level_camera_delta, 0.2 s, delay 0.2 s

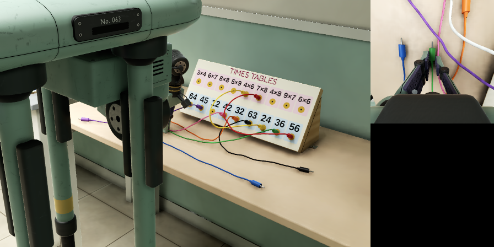R -54 614 1374, -14 98 13, 63 -1 78, 13. Base. Camera 636, 1 40 92, 100 -3 0

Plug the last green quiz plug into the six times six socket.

R498495496499500501487
